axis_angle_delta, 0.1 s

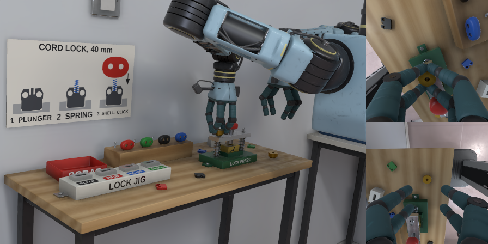R 332 -78 142, 0 0 -100, -100 1 0, 46, tips 19 -31 131, 19 31 131, -19 31 131, -19 -31 131. L 376 144 102, 0 0 -100, 92 -40 0, 0, tips 19 7 130, 19 -6 130, -19 -7 130, -19 6 130. Base. Camera -417 1113 360, 68 -71 -19, -71 -70 9

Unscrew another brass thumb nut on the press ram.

right position: 0.0 0.0 0.0; gripper: 4.6; thumb: 0.0 0.0 0.0; index: 0.0 0.0 0.0; middle: 0.0 0.0 0.0; ring: 0.0 0.0 0.0
left position: 0.0 0.1 0.0; rotation: 0.01 0.00 1.00 42.0; thumb: 0.0 -0.8 -0.3; index: 0.0 1.3 -0.6; middle: 0.0 1.3 -0.6; ring: 0.0 -1.3 -0.6
base: 0.0 0.0 0.0
